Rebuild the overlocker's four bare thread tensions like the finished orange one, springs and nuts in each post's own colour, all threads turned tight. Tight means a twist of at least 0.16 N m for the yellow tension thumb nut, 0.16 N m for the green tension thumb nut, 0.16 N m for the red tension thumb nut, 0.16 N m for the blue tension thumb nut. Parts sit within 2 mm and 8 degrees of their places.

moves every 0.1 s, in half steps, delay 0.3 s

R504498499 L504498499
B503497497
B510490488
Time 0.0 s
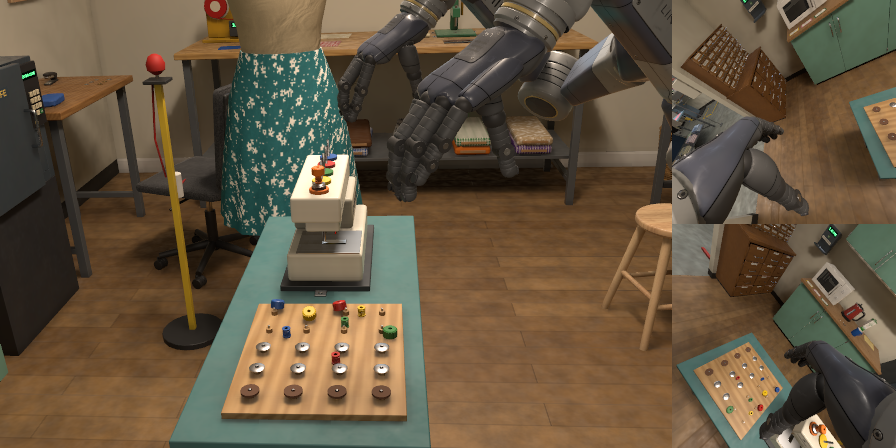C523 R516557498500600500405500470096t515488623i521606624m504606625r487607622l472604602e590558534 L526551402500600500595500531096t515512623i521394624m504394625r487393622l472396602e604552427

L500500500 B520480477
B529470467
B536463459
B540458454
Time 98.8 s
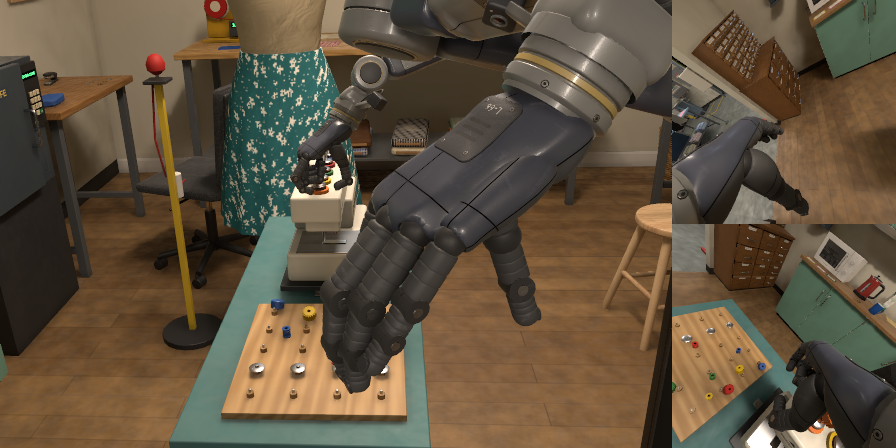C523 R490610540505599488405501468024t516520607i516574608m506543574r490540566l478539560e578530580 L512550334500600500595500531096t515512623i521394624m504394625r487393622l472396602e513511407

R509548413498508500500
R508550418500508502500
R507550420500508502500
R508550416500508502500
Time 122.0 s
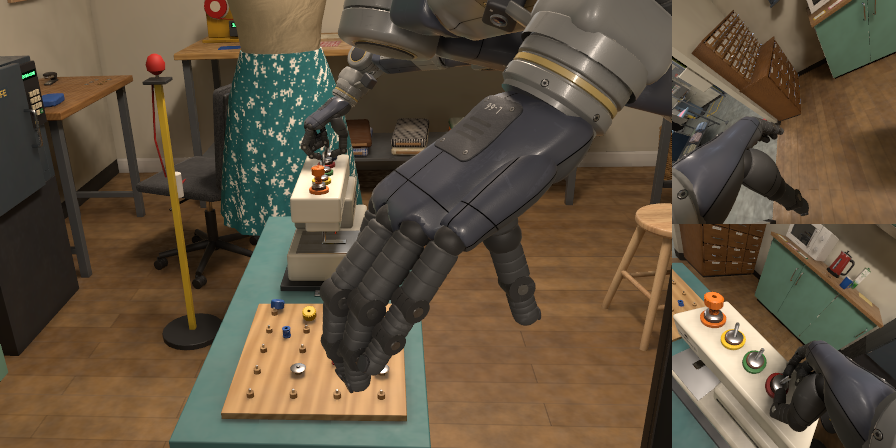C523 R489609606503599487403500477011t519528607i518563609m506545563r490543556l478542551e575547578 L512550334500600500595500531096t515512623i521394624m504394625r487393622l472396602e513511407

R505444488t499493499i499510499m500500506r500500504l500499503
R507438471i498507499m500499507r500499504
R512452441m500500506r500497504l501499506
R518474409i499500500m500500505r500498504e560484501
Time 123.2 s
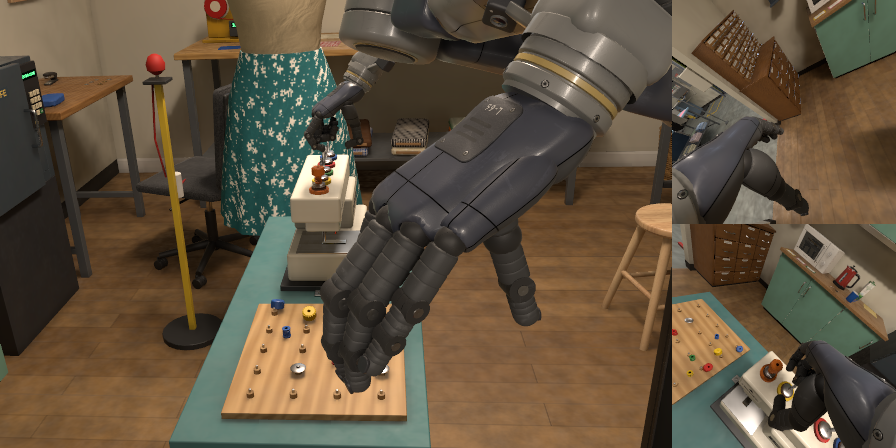C523 R496595565503599488403500476024t517520607i516574608m506544574r490540565l478539559e597534579 L512550334500600500595500531096t515512623i521394624m504394625r487393622l472396602e513512407

R520534398
R520540400500498500500
R519544402500498500500
R517548405500498500500
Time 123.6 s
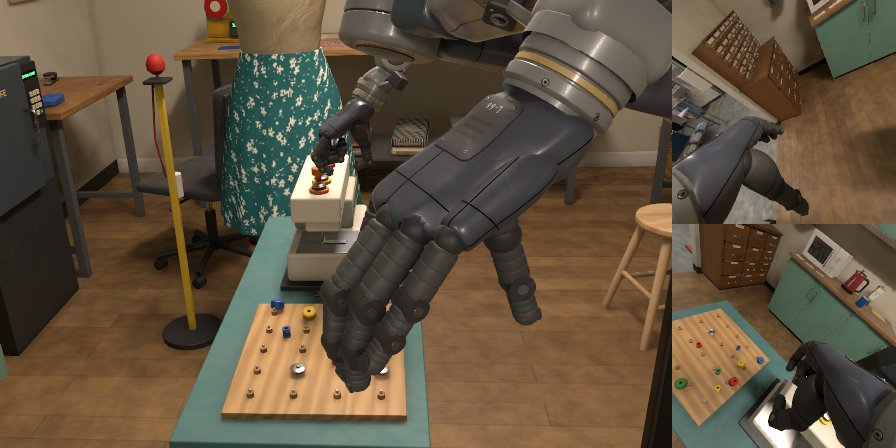C523 R500601542503599488403500475023t517520607i516574608m506544574r490540566l479539560e595530579 L512550334500600500595500531096t515512623i521394624m504394625r487393622l472396602e513512407

R518554407
R519558411500498500500
R517560413
R516564416
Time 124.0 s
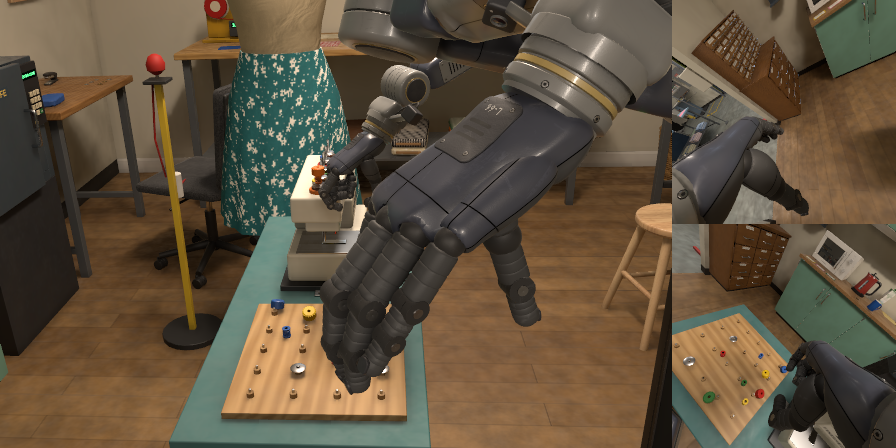C523 R504612521504599488404500473023t517520607i516574608m506544574r490540566l479539560e587537580 L512551334500600500595500531096t515512623i521394624m504394625r487393622l472396602e513512407

R514566418
R514566418500498502500
R514568418
R517570419
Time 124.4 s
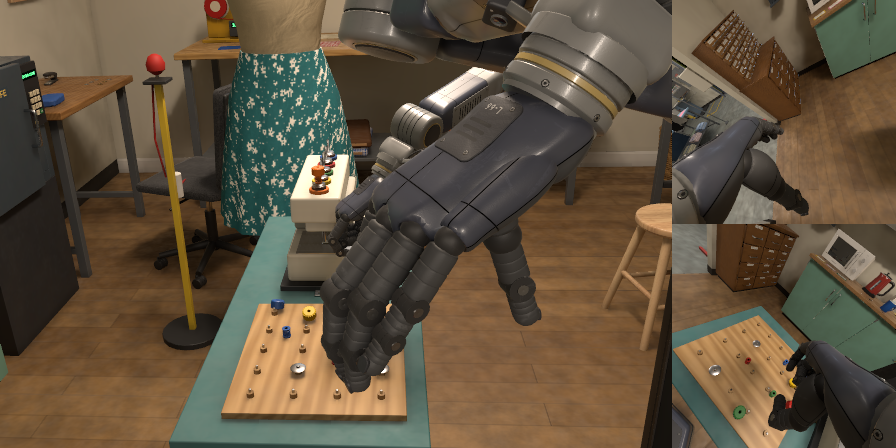C523 R507626502504599487404500473023t517520607i516574608m506544574r490540566l479539560e583562573 L512550334500600500595500531096t515512623i521394624m504394625r487393622l472396602e513512407

R517570421
R514570426500498500500
R511566444
R508558465
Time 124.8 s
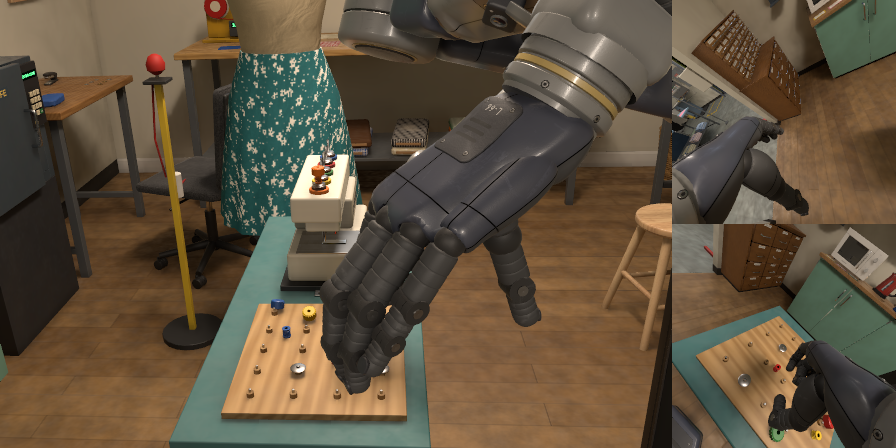C523 R510644482504599487404500472023t517520607i516574608m506544574r490540566l479539560e582581560 L512550333500600500595500531096t515512623i521394624m504394625r487393622l472396602e513512407

R505544486
R503530497
R502514501
R502504501
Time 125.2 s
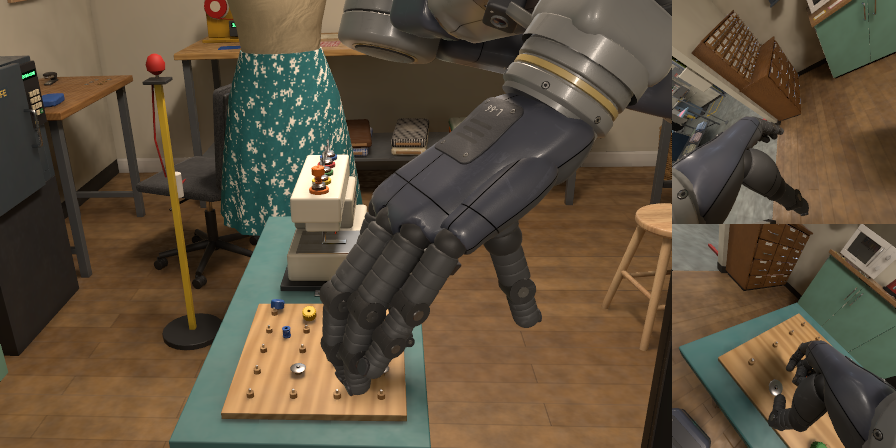C523 R511655476504599488404500471023t517520607i516574608m506544574r490540566l479539560e582589551 L512551333500600500595500531096t515512623i521394624m504394625r487393622l472396602e513512407

hold
hold
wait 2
R500500502
R501500504
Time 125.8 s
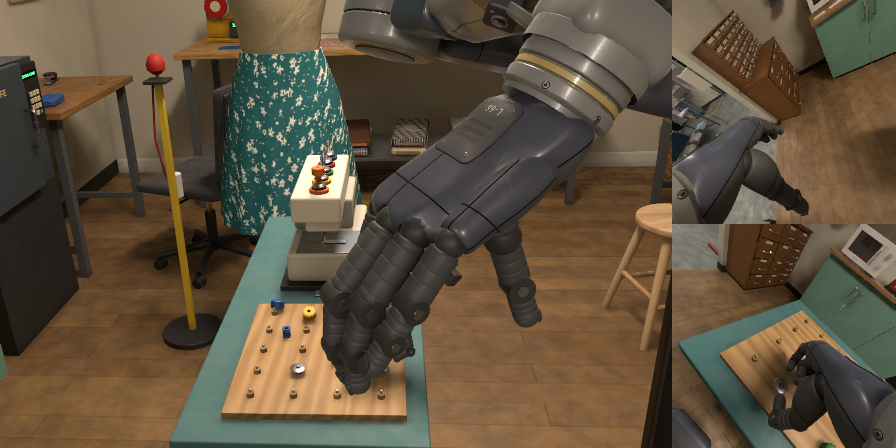C523 R511657476504599487404500471023t517520607i516574608m506544574r490540566l479539560e582590551 L512551333500600500595500531096t515512623i521394624m504394625r487393622l472396602e513512407

hold
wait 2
R500508500t500505500i500495500
R500516498
R500512498i500495500
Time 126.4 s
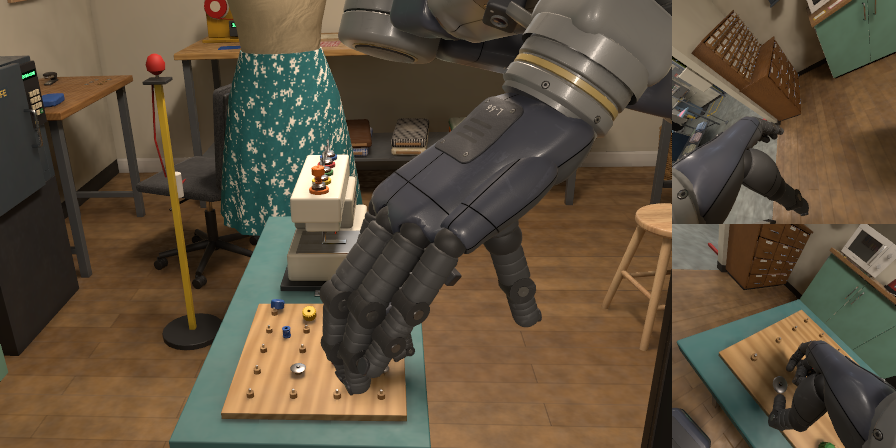C523 R511657476504599487404500471023t517520607i516574608m506544574r490540566l479539560e582589551 L512551333500600500595500531096t515512623i521394624m504394625r487393622l472396602e513512407

R502504500t500502500i500495500
Ri500495500
Rt501502500i501495500
Rt501503500i501495500
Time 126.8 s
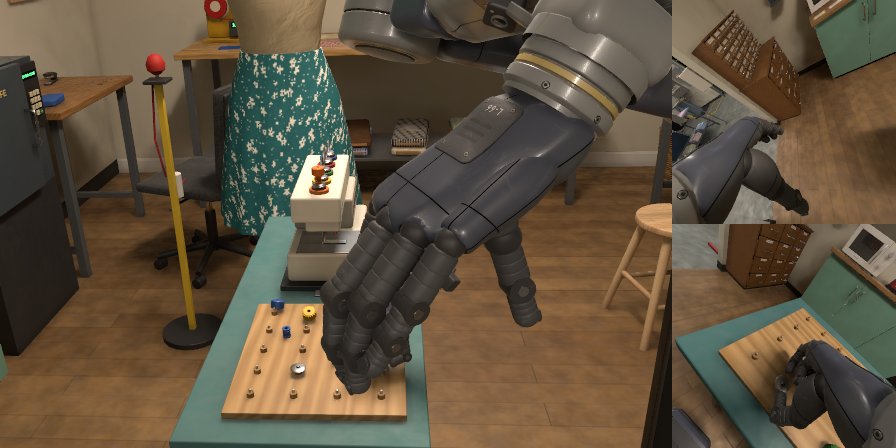C523 R511659476504599487404500471016t517525607i517568608m506544574r490540566l479539560e582590550 L512551333500600500595500531096t515512623i521394624m504394625r487393622l472396602e513512407

Rt501504500i501495500
Rt500501499i500498499
Rt500503498i501496498m500500499r500501498l500501498
R502496500m500500497r500500497l500500497
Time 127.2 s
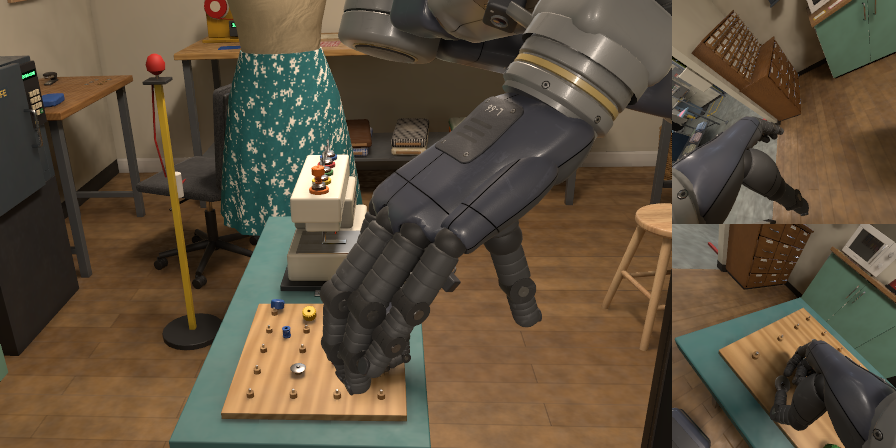C523 R511659476504599487404500471012t518527607i518563608m507544574r490540566l479539560e582590550 L512551333500600500595500531096t515512623i521394624m504394625r487393622l472396602e513512407

R502488500t500505498i501494498r500500497
R502478500t500505498i501493497m500500497r500500497l500500497
R500466502t500506497i501492496m500500497r500500497
R498454515i501491496m500500497l501501498
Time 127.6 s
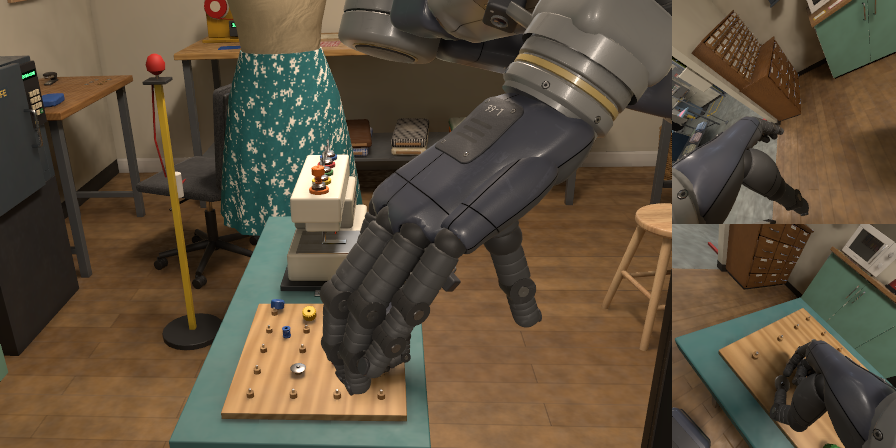C523 R511659476504599487404500471011t518528607i518563608m507544572r490540564l479539558e582590551 L512551333500600500595500531096t515512623i521394624m504394625r487393622l472396602e513512407

R495442530t499507496m500500497r500501498l501501498
R492436551
R489434569t499508496i502490495m500500497r500501498l500501498
R487436578500498500500t499509496i502489494r500501498
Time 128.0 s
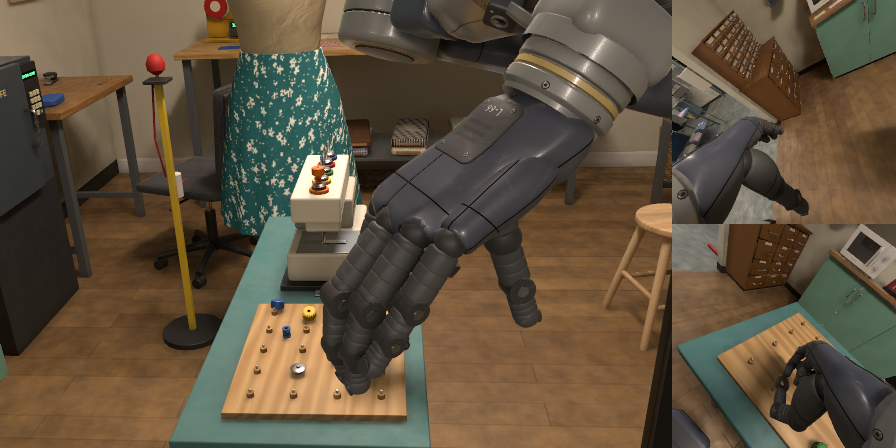C523 R510650478504599488404500471011t518528607i518563609m507544568r490540561l479540555e581586555 L512551333500600500595500531096t515512623i521394624m504394625r487393622l472396602e513512407

R485440580
R484440583m500501498r499501498l500501498
R486440582500498500500
R486442582
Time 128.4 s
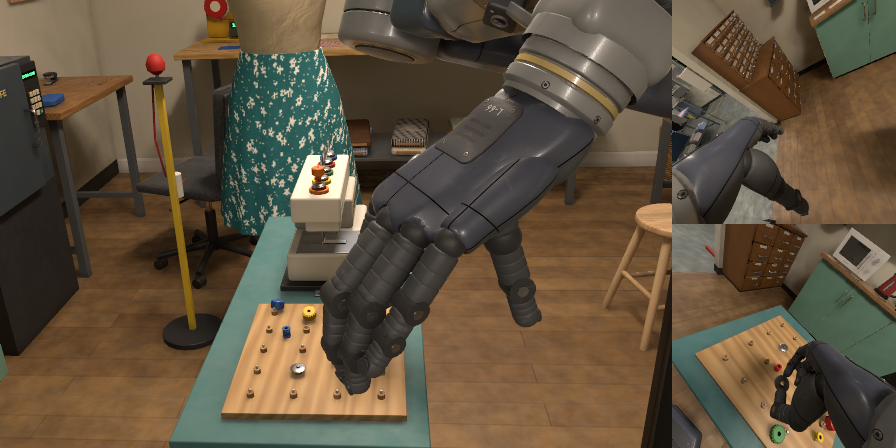C523 R507635495504599488405500470010t518528607i518563609m507544565r491541558l479541553e581570569 L512550334500600500595500531096t515512623i521394624m504394625r487393622l472396602e513512407

R486444582500498500500r500501499
R486444582500498498500
R484444583
R482446585e509402502
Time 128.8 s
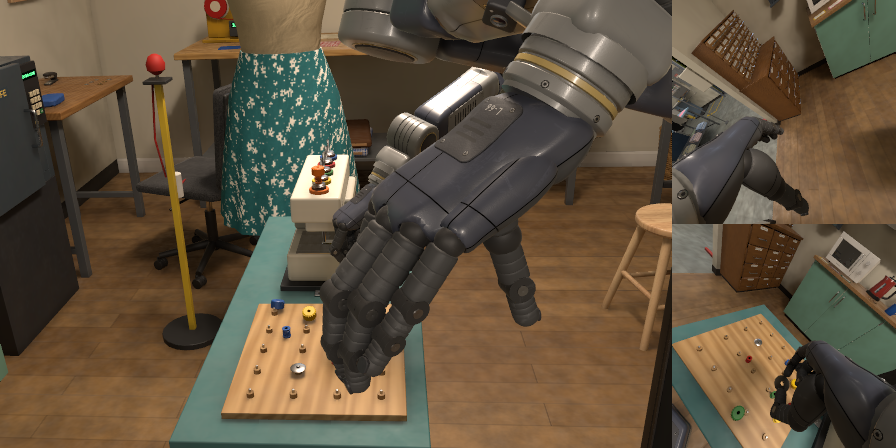C523 R504624511504599488405500469011t518528607i518563609m507545563r490542557l478542551e581545579 L512550334500600500595500531096t515512623i521394624m504394625r487393622l472396602e513512407

R483448587500500500500
R485450586500498500500
R487452586498496500500
R485456588
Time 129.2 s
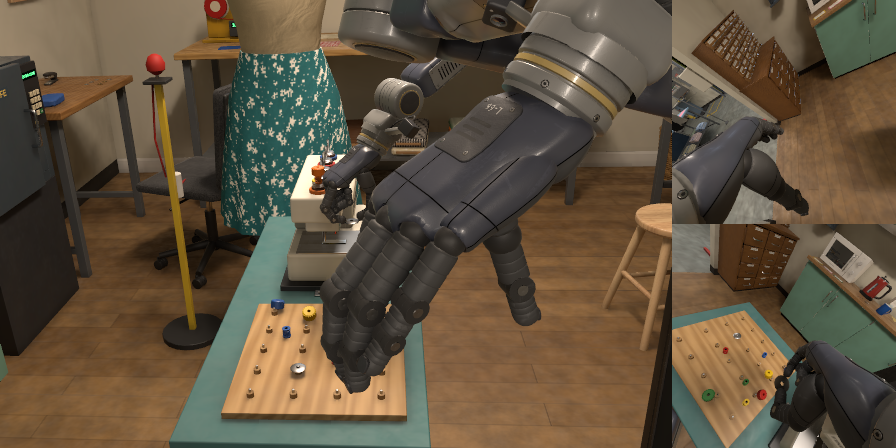C523 R500612530504599488405500469011t518528607i518563609m507545563r490543556l478542551e584524580 L512550334500600500595500531096t515512623i521394624m504394625r487393622l472396602e513511407

R484460591500498500500e514518499 Le500500502
R482466593e500514502
R480472594500498500500
R481482596500498500500
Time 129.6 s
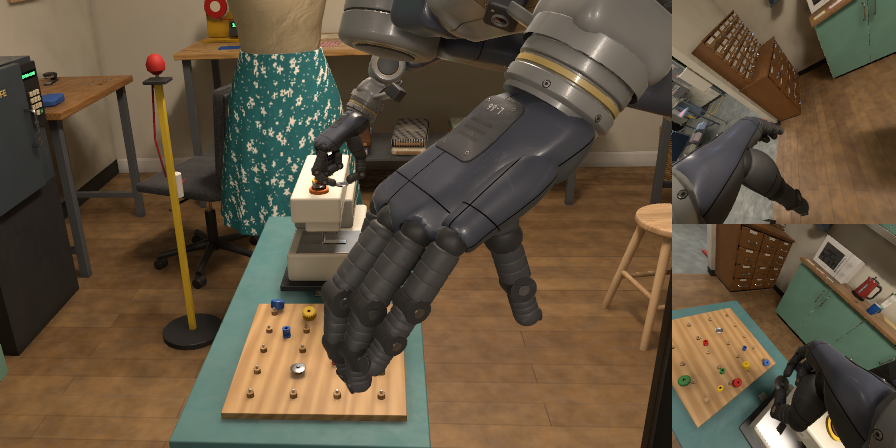C523 R496602550504599487406500467011t518528607i518563609m507545563r490543556l478542551e591529580 L512550334500600500595500531096t515512623i521394624m504394625r487393622l472396602e513511407

R483490597
R484498599502498500500
R482502593e452516500
R486508574e454510499
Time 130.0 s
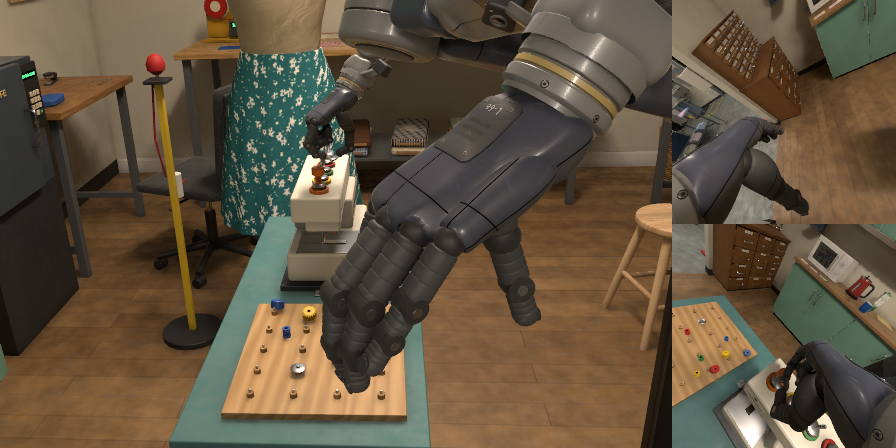C523 R492597571504599487406500466011t518528607i518563609m507545563r490543556l478542551e588535580 L512550334500600500595500531096t515512623i521394624m504394625r487393622l472396602e513511407

R490514552500500500500e466510496
R496516526
R500514506
R504508499
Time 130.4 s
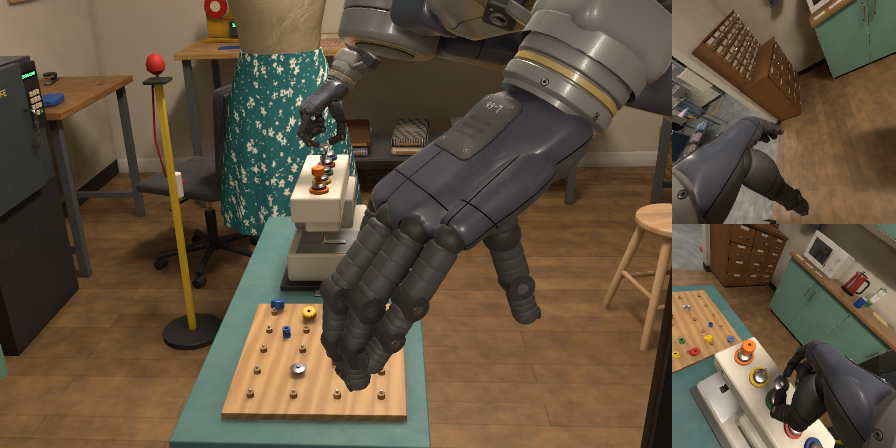C523 R488598590505599487406500465011t518528607i518563609m507545563r490543556l478542551e579538580 L512550334500600500595500531096t515512623i521394624m504394625r487393622l472396602e513511407

R503502497
hold
hold
hold
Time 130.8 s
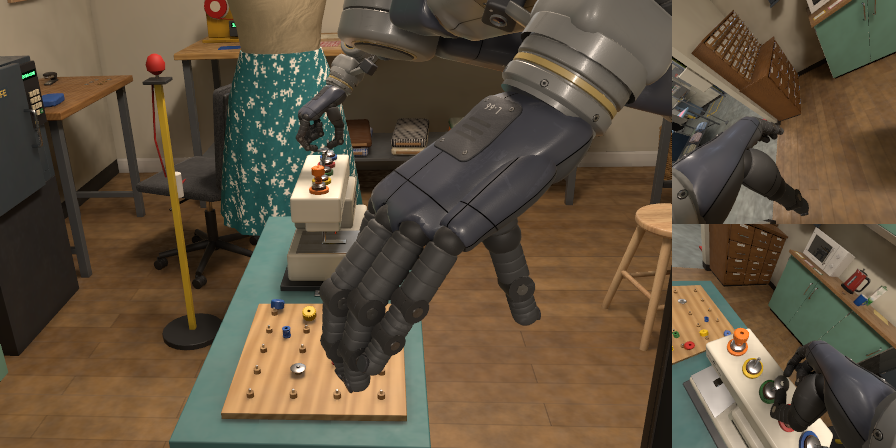C523 R488601592505599487406500465011t518528607i518563609m507545563r490543556l478542551e578539579 L512550334500600500595500531096t515512623i521394624m504394625r487393622l472396602e513511407

hold
hold
R503496497
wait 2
R501498498
hold
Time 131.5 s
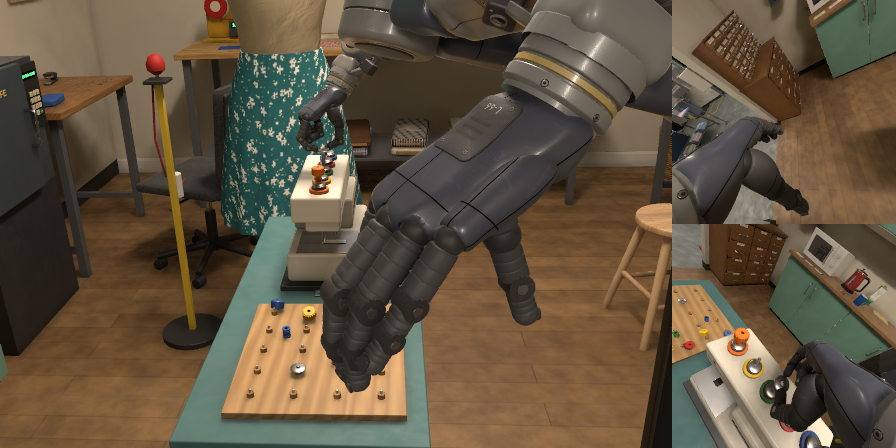C523 R488601592505599488406500465011t518528607i518563609m507545563r490543556l478542551e579539579 L512550334500600500595500531096t515512623i521394624m504394625r487393622l472396602e513511407

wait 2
R501502498
R501506498
R502510500
R504510499
R503508497
R501508498
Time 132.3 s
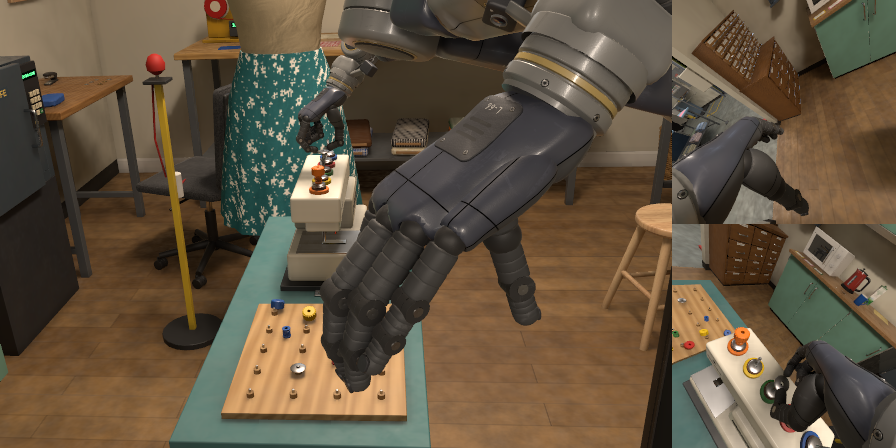C523 R488603592505599488406500465011t518528607i518563609m507545563r490543556l478542551e578540579 L512550334500600500595500531096t515512623i521394624m504394625r487393622l472396602e513511407

R501510498
R501510498
R501510498
R503508497
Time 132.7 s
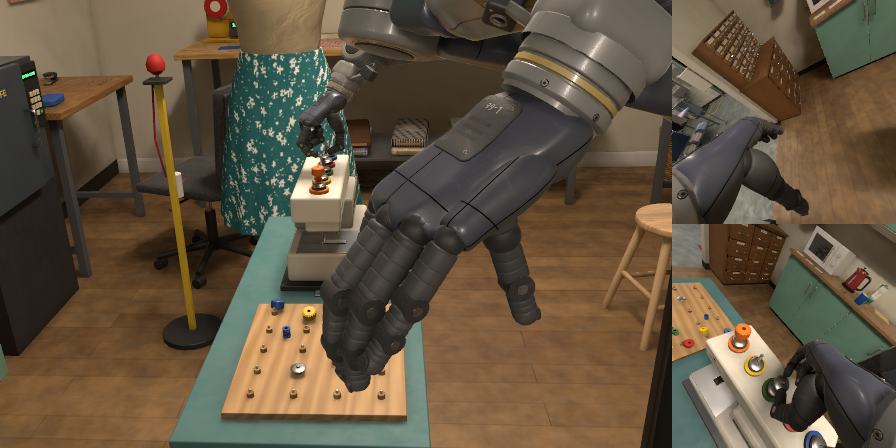C523 R488605592505599487406500465011t518528607i518563609m507545563r490543556l478542551e578542579 L512550334500600500595500531096t515512623i521394624m504394625r487393622l472396602e513511407

R503508497
R502510500
R501510498
R501508498
